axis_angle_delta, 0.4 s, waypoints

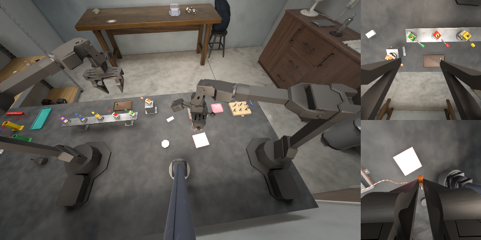R 159 -90 163, -26 -3 -97, -95 18 25, 6. L 331 301 234, -1 -3 -100, -2 100 -3, 66. Camera -92 -2 653, 51 -1 -86, -2 -100 0

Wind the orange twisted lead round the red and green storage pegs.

right position: 1.9 -11.5 -1.3; rotation: 0.16 -0.81 0.57 6.3; gripper: 0.2
left position: 0.0 0.0 0.0; rotation: 0.55 -0.33 -0.77 0.2
